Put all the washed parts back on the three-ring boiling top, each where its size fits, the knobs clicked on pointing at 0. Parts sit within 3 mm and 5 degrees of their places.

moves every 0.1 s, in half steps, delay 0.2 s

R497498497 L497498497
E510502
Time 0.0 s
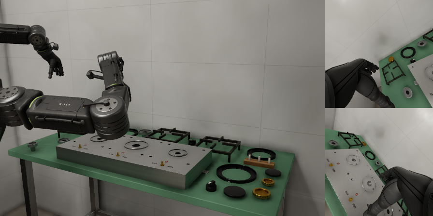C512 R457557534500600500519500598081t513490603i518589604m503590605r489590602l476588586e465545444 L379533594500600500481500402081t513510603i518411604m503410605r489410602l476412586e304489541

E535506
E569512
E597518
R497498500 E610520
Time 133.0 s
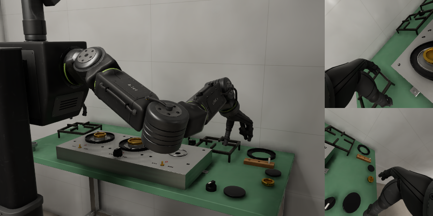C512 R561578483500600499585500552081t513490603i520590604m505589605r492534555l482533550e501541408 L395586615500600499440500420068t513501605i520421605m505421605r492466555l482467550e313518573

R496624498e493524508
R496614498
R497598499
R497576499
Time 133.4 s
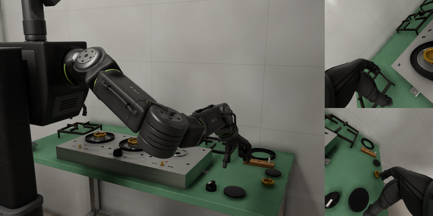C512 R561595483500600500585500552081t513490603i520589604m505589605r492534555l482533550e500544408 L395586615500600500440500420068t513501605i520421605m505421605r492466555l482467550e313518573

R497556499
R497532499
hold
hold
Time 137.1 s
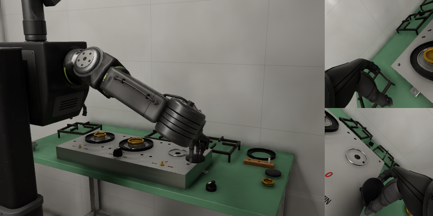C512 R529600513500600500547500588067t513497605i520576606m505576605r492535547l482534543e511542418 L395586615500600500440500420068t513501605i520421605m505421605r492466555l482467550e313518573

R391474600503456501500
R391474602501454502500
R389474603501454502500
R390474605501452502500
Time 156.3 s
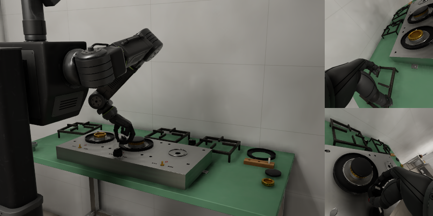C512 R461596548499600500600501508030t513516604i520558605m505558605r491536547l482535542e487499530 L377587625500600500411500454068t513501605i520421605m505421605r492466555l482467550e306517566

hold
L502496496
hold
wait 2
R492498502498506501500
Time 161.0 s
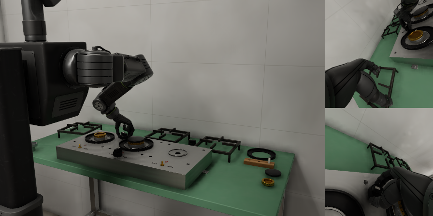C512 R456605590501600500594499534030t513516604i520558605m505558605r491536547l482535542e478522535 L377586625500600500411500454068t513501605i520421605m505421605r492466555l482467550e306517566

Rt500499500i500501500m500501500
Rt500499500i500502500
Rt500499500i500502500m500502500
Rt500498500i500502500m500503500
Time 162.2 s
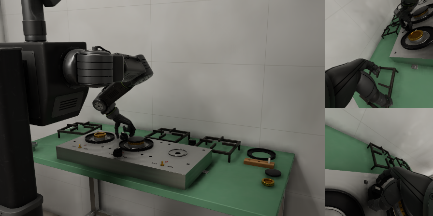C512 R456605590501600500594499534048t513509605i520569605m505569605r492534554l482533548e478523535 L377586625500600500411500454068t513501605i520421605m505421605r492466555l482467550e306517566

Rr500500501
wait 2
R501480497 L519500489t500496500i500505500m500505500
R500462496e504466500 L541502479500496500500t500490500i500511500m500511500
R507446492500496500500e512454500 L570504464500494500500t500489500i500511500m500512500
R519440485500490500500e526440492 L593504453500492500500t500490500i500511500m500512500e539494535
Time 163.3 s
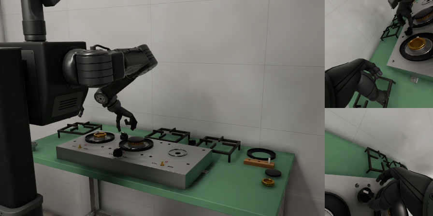C512 R459595588501600500592499540048t513509605i520569605m505569605r492534555l482533550e482513533 L392588618499600499413499450036t513486605i520438606m505438606r492466555l482467550e311516571

R613480416498458501500e612448410 L633506435501486497500t501491498i499506499m500508498r500500499l501500499
R612482414498458501500e615468395 L633508435501486497500t500499500i500501500m500501500r500501500l501500500
R612484414498458501500e625496368 L631508436501488497500t500491498i499504499m500503499r500500499
R612484414498456501500e625520345 L632506437501488497500t499502501i500497501m501497501r500500501l500500501
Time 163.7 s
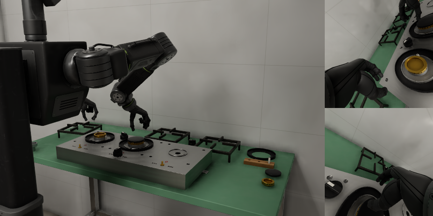C512 R477592576500600500581499559048t513509605i520569605m505569605r492534555l482533550e499503523 L414589609499600500417499445021t513478604i520445605m505445604r492466555l482467549e324517580

R612484414500456500500e616538325 L632508437502488499500
R615484415502458499500e595548313 L631508436500488500500i501497501
R615486415502458499500e574548305 L622506439502488499500m500499500
R615486415502458499500e550546307 L605506446499490498500
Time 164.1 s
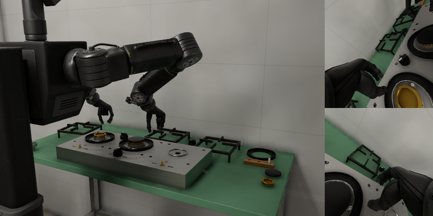C512 R495589564500600500564501577048t513509605i520569605m505569605r492534555l482533550e520504501 L435591600499600500420500439023t512478604i520443606m506443605r492466555l482467550e342522587

R606486423500460500500e528532332 L583504456501492497500
R593486430502466499500e511526355 L560502468
R573488446501472497500e502516395 L536502482
R551490461501480497500 L514500492500498500500
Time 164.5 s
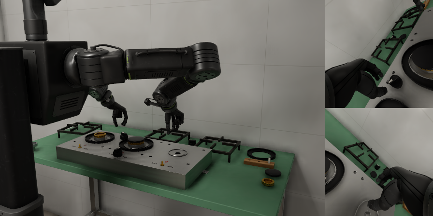C512 R513587551499600500545500589048t513509605i520569605m505569605r492534555l482533550e530511471 L452592592500600500424500435024t512479605i520442606m505442605r492466556l482467550e360526589

R531492478499488498500 L503500498
hold
hold
hold
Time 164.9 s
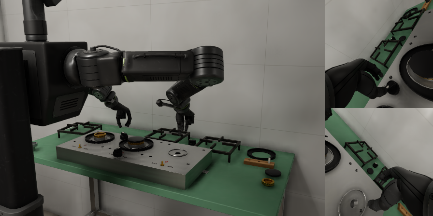C512 R521586546500600500535500594048t513509605i520569605m505569605r492534555l482533550e530513456 L455592590500600500425500434024t512479605i520442606m505442605r492466556l482467550e365527589

hold
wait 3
R494498501 L494498501
hold
hold
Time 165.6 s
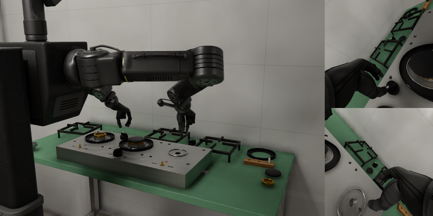C512 R522586545500600500535500594048t513509605i520569605m505569605r492534555l482533550e530513456 L455592590500600500425500434024t512479605i520442606m505442605r492466556l482467550e366527589

hold
hold
L497512499
L497524499
L497536499
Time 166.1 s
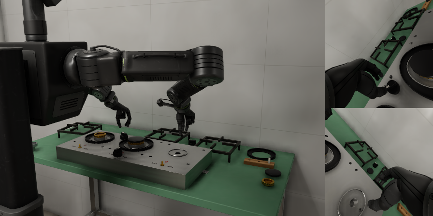C512 R521586546500600500535500594048t513509605i520569605m505569605r492534555l482533550e530513456 L455592591500600500425500434024t512479605i520442606m505442605r492466556l482467550e365527589

L496542498t500496500i500504500m500502501
L496542498t500494500i500506500m500505501
L496536498501500497500t500494500i500507500m500505500
L499526498t500494500i500507500m500506500
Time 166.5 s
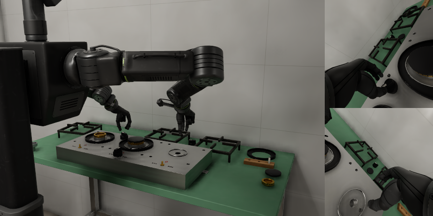C512 R521586546500600500535500594048t513509605i520569605m505569605r492534555l482533550e530513456 L455597591500600500425500434023t512479605i520443606m505442605r492466556l482467550e366530588

Lt500495500i500507500m500506500
L497504499t500494500i500507500m500506500
Lt501497499i499503499m500502499
Lt501490496i498505497m499504497r500500499l500500499
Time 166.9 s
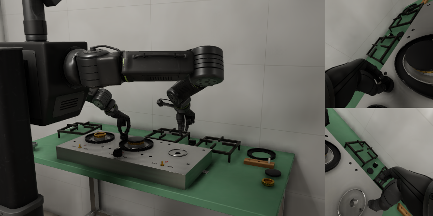C512 R521586546500600500535500594048t513509605i520569605m505569605r492534555l482533550e530513456 L455602591501600500425500434010t512472605i521451606m506449606r492466556l482467550e366533587

Lt502482493i498508496m499507496r500500497l500500498
Lt503478491i498510495m499509495l501500498
L497500499t503480492l501500498
Lr500500498l501500498
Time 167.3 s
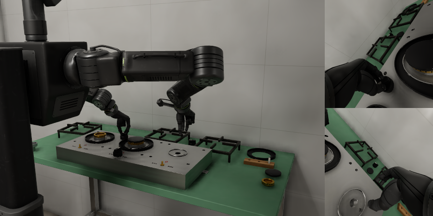C512 R521586546500600500535500594048t513509605i520569605m505569605r492534555l482533550e530513456 L455602591501600500425501434008t512471605i520452606m505450605r492466554l482467549e366533587

Lr500500498
Lm500509496r500500498l500500498
hold
L497496499i497511496r500500498l500500498
L496484498500504500500
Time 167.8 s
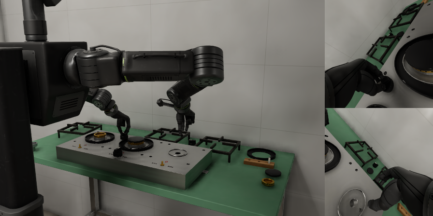C512 R521586546500600500535500594048t513509605i520569605m505569605r492534555l482533550e530513456 L455602591501600500425500434007t512471604i521452605m505450605r492466551l483467546e366533587

L493470495500510500500
L480458489500522500500r499499498l500499499
L465456479500532500500
L447460468500540500500e442458508
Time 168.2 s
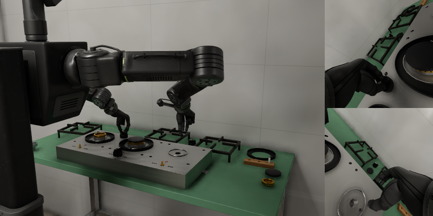C512 R521586546500600500535500594048t513509605i520569605m505569605r492534555l482533550e530513456 L454599590500600500423500437007t512471604i520452606m506450605r492466549l483467545e365532588

L436470461500546500500e433460504
L430478455500548500500e431462501
L426486452500550500500r500499499l500499499
L424492452498550501500
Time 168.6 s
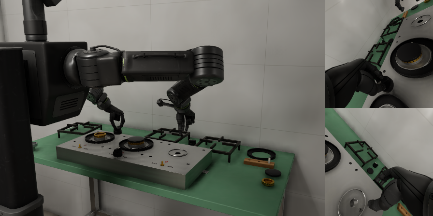C512 R521586546500600500535500594048t513509605i520569605m505569605r492534555l482533550e530513456 L447594585500600501411501455007t512471604i520452606m506450605r491465548l482466544e357526589

L424494452498550501500
L423496450498550501500
L423498450498550501500
L423498450500550500500
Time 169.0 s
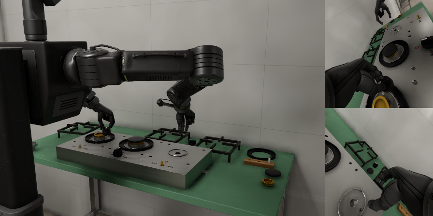C512 R521586546500600500535500594048t513509605i520569605m505569605r492534555l482533550e530512456 L435592578500600500402500480007t512471604i520452606m506450605r491464547l482465543e345521588

L424498452500550500500
L425498451500548500500
L426500452498548501500e450484481
L433506456498544501500e451500480
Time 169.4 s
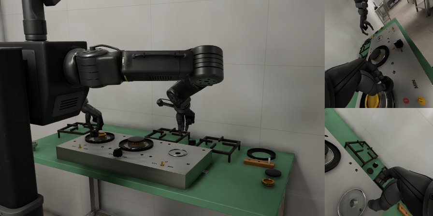C512 R521586546500600500535500594048t513509605i520569605m505569605r492534555l482533550e530512456 L425592571500600501400500504007t512471604i520452606m506450605r491464547l482465543e335516585

L440510461498540501500e456512479
L455516470498532501500e466516485
L469516479500524500500e482518489
L484514488500516500500
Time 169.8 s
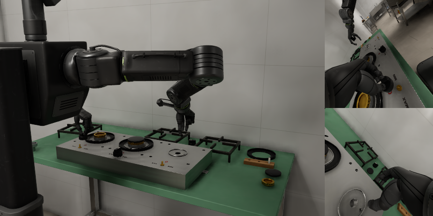C512 R521586546500600500535500594048t513509605i520569605m505569605r492534555l482533550e530512456 L413593563500600500405500531007t512471604i520452606m506450605r491464547l482465543e327515582

hold
hold
hold
hold
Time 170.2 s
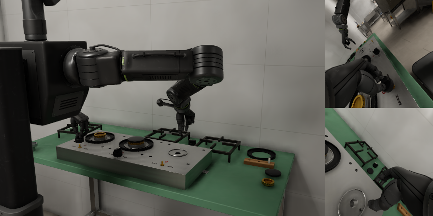C512 R521586546500600500535500594048t513509605i520569605m505569605r492534555l482533550e530512456 L411595562500600500408500539007t512471604i520452606m506450605r491464547l482465543e325517580

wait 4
L498500497
hold
hold
hold
L501506497
L501512497
L501520497
L499524498
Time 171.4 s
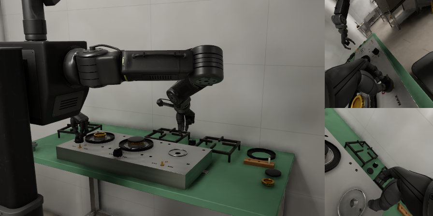C512 R521586546500600500535500594048t513509605i520569605m505569605r492534555l482533550e530512456 L411595561500600500408500539007t512471604i520452606m506450605r491464547l482465543e325517580

L499526498
L499526498
L499518498
L499510498
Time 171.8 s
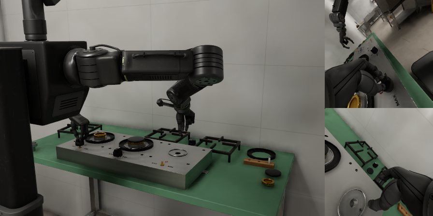C512 R521586546500600500535500594048t513509605i520569605m505569605r492534555l482533550e530512456 L411599561500600500408500539007t512471604i520452606m506450605r491464547l482465543e326519581

hold
hold
hold
L499508498
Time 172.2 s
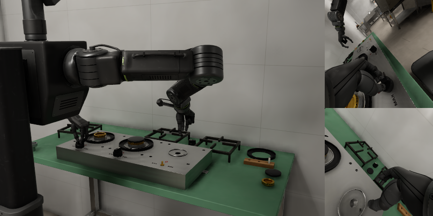C512 R521586546500600500535500594048t513509605i520569605m505569605r492534555l482533550e530512456 L411601561500600500408500539007t512471604i520452605m506451605r491464547l482465543e327520581

L499514498
L499520498
L499524498i498509497m499507497
L497526499i498510496m499508496
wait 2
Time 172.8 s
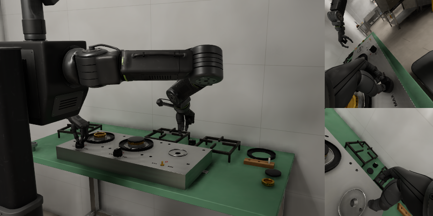C512 R521586545500600500535500594048t513509605i520569605m505569605r492534555l482533550e530512456 L411601561500600500408500539007t511472604i519453605m505451605r491464547l482465543e327520581

hold
L497516499
L497508499
L497500499
L497494499
L497492499
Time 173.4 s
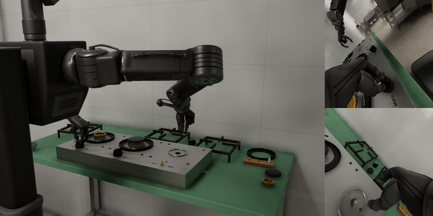C512 R521586545500600500535500594048t513509605i520569605m505569605r492534555l482533550e530512457 L411602561500600500408500539007t511472604i519453605m505452605r491464547l482465543e327521581

hold
hold
hold
hold
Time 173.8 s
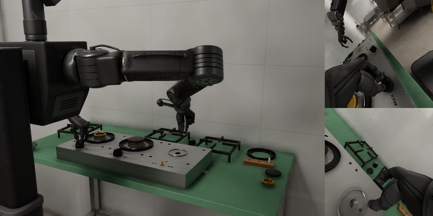C512 R521586546500600500535500594048t513509605i520569605m505569605r492534555l482533550e530512456 L411601561500600500408500539007t512471604i520453605m505451605r491464547l482465543e327521581

Lt501490497i499506498m500505498
L499496498t500501500i500501500m500501500
Li500499500m500499500
L499498498t500501500i500498500m500498500
Lt500501499i500498499m500498499
Lt500502500i500497500m500497500
Lt501507500i500492500m500494500r500500502l500500502
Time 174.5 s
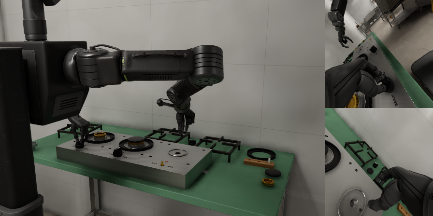C512 R521586546500600500535500594048t513509605i520569605m505569605r492534555l482533550e531512456 L411601561500600500408500539010t512473605i520451606m505450606r491464547l482465543e327520581

Lt501505500r500501503l500501503
Lr500502504l500502505
Lr500501505
Ll500500503
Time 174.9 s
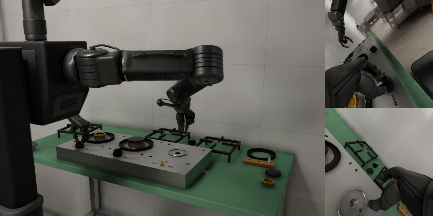C512 R521586546500600500535500594048t513509605i520569605m505569605r492534555l482533550e530512456 L411601561500600500408500539022t512478604i520445606m505444605r492465549l482466544e327520581

Lr500499503l501500501
L499498498r500500502l501500501
L499488498l501500501
L499476498l500500501
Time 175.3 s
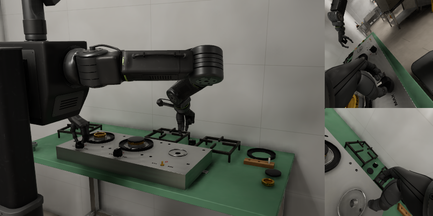C512 R521586546500600500535500594048t513509605i520569605m505569605r492534555l482533550e530512456 L411601561500600500408500539024t512479604i520443606m505443605r492466554l482467549e327520581

L499464498l500500501
L498458497r500500501
L499460498
L499468498
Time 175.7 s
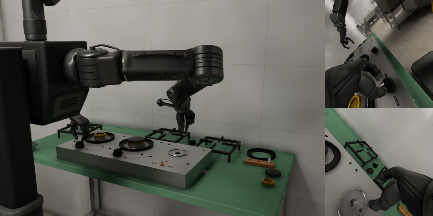C512 R521586546500600500535500594048t513509605i520569605m505569605r492534555l482533550e530512456 L411597561500600500408500539024t512479604i520443606m505443605r492466555l482467550e326519581

L499478498
hold
hold
hold
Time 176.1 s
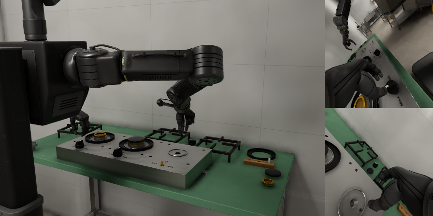C512 R521586546500600500535500594048t513509605i520569605m505569605r492534555l482533550e530512456 L411592561500600500408500539024t512479604i520443606m505443605r492466556l482467550e324517580

hold
B503498500
B510491500
B519481500
B529471500
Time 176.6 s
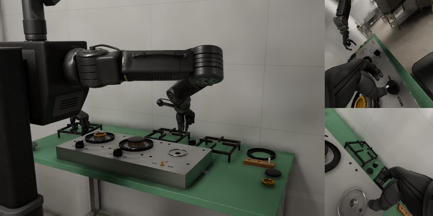C512 R521586546500600500535500594048t513509605i520569605m505569605r492534555l482533550e531512456 L411592561500600500408500539024t512479604i520443606m505443605r492466556l482467550e324517580

B537463500
B542458500
B543457500
B543458501
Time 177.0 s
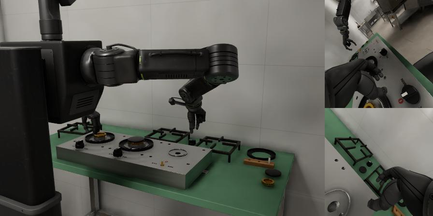C512 R536586550501600500535500594048t513509605i520569605m505569605r492534555l482533550e546512461 L426592566501600500408500539024t512479604i520443606m505443605r492466556l482467550e340517585

B539462501
B533468500
B525475500
B515485500
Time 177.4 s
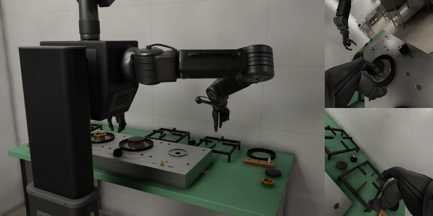C512 R562586558500600500534500594048t513509605i520569605m505569605r492534555l482533550e571512468 L451592573500600500408500539024t512479604i520443606m505443605r492466556l482467550e364517592

hold
hold
hold
hold
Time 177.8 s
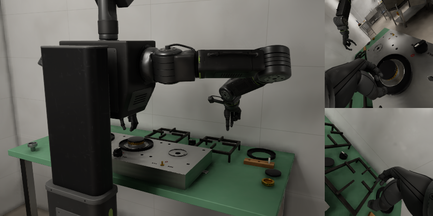C512 R572587561500600500535500594048t513509605i520569605m505569605r492534555l482533550e581512471 L462592576500600500408500539024t512479604i520443606m505443605r492466556l482467550e373517594

hold
hold
R499500498
hold
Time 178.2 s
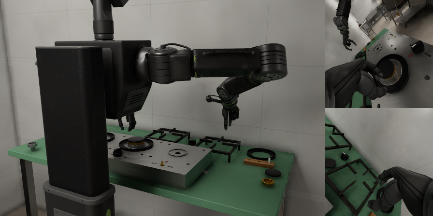C512 R571586561500600500535500594048t513509605i520569605m505569605r492534555l482533550e580512471 L460592576500600500408500539024t512479604i520443606m505443605r492466556l482467550e373517594

hold
hold
hold
R515506503500506500500t500501500i500499500m500499500
